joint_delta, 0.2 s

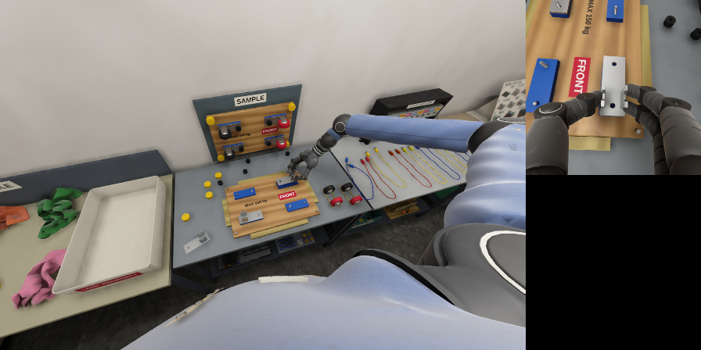R joints 68 63 -92 100 -52 14 121, 676 -321 91, -2 54 -84, 100 6 2, 29, tips 0 -25 176, 15 26 178, -15 26 178. Torso joints 857. Camera 130 -25 865, 60 -13 -79, -22 -98 0

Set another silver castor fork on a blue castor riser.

R497503501502504501500485t500523491i500480493m500481493
